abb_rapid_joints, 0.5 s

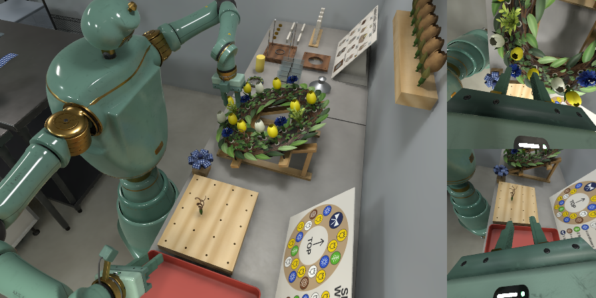R joints 81 91 -79 87 -65 101 -150, 391 -436 254, 13 81 -57, 91 13 39, 34. L joints 119 53 -104 132 126 -99 13, 377 202 238, 14 0 -99, 99 -7 14, 41. Torso joints 365. Base. Camera 661 -641 971, -24 62 -75, 94 34 -1
T_ROB_R: MoveAbsJ [81.1,91.2,-78.8,86.9,-65.4,101.2,-149.7], vmax, fine, tool0;
T_ROB_R: g_MoveTo 33.5;
T_ROB_L: MoveAbsJ [119.0,53.2,-104.4,131.7,125.8,-99.1,13.2], vmax, fine, tool0;
T_ROB_L: g_MoveTo 40.7;
Set_torso [365.3];
Set_base [0.0,0.0,0.0];

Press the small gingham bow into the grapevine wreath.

T_ROB_L: MoveAbsJ [117.2,33.7,-104.5,131.8,127.3,-91.4,31.2], vmax, fine, tool0;
T_ROB_L: g_MoveTo 33.3;
